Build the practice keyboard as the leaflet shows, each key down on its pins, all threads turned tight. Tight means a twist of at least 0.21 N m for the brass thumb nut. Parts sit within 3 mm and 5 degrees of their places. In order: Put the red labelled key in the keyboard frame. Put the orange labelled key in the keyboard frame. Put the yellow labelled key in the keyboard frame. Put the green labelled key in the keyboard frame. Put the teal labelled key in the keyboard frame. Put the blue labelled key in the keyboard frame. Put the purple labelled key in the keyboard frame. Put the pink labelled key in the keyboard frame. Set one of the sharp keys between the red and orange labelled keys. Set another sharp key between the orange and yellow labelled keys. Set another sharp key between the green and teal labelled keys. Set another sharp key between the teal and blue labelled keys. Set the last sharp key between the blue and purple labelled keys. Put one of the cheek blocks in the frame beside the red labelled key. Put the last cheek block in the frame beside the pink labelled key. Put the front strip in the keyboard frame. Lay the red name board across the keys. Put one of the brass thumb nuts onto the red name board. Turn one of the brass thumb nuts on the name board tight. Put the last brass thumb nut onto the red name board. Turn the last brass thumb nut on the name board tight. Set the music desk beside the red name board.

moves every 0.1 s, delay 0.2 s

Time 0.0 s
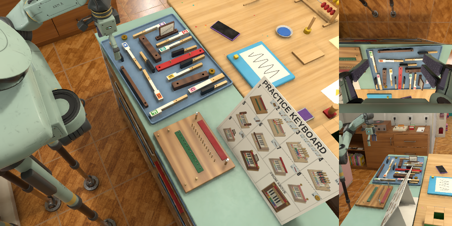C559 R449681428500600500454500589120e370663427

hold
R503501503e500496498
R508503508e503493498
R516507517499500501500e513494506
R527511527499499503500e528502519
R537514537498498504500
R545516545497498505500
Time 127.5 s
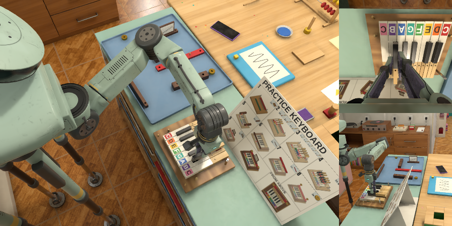C559 R531729348500600500454499589011e486673426

hold
hold
R500502500
R500504500
R500505500
R500505500
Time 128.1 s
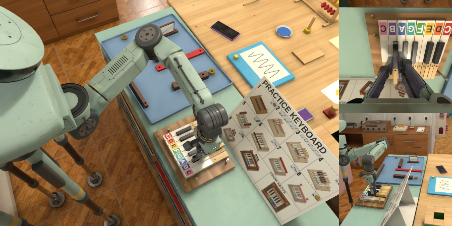C559 R531730348500600500454500589011e486674426

R500505500
R500505500
R500504500
R500504500
R500505500
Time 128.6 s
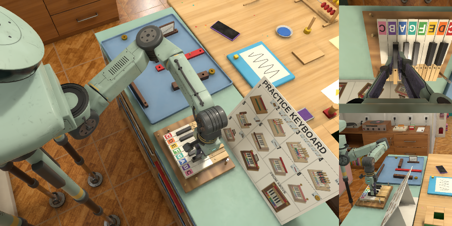C559 R531733348500600500454500589011e487675426

R500505500
R500505500
R500504500
hold
R500501500
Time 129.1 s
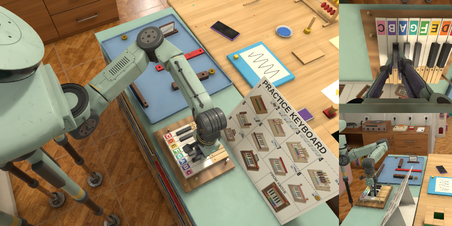C559 R531736348500600500454500589011e487676426

hold
hold
R500500500500500500510
R500500500500500500503
hold
hold
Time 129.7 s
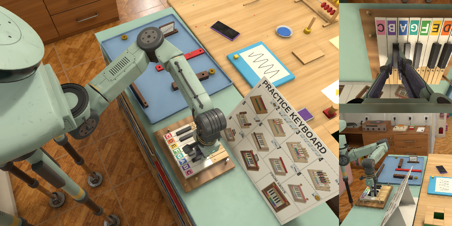C559 R531736348500600500454500589012e487677426

hold
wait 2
R500493500
R500486502500500500528
R499481512
R498480524e482491514
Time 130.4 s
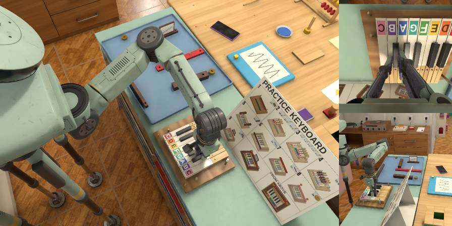C559 R531734348500600500454500589014e487676426

R497485541e472495523
R497490555500501500500e464503530
R496496562e460508531
R495499564500501500500e458507528
R495500564500502500500
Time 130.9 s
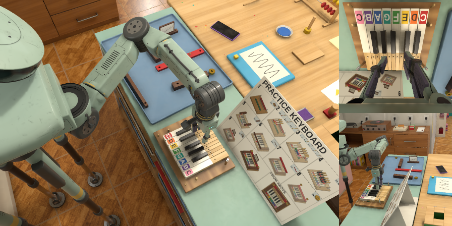C559 R530726368500600500454500589042e475674436

R496500564
R496501565501501501500e465508516
R495501564501502501500e467507513
R495502564e468507511
R496504563501501500500e472509509
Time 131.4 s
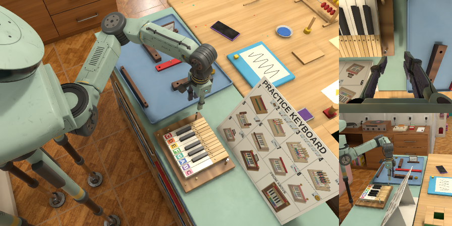C559 R528726403500600499457501590042e453680449

R496507560e479508506
R496511556501501500500e482509505
R497517544e487510504
R499520530
R500518516
